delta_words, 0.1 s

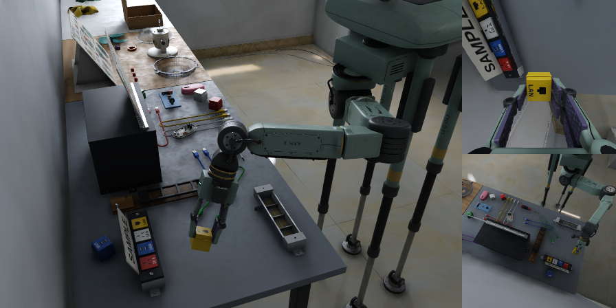R -69 736 723, -29 91 -29, 94 32 8, 44. Base. Camera 1632, 0 57 82, 100 0 0

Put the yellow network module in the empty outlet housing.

R right 16 up 10 away 24 ccw 17 tipleft 13 close 10 B500500500
